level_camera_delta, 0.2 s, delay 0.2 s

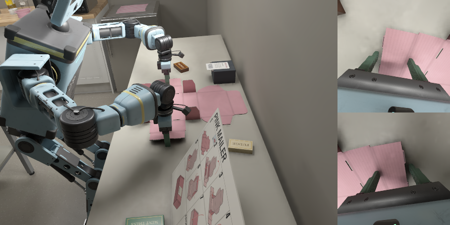R -67 682 819, 0 100 5, 0 5 -100, 81. L -67 683 1272, 0 100 -5, 0 -5 -100, 80. Base. Camera 1537, -5 57 82, 100 9 0

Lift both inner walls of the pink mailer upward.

R500493516504500500499 L500493484495500500499
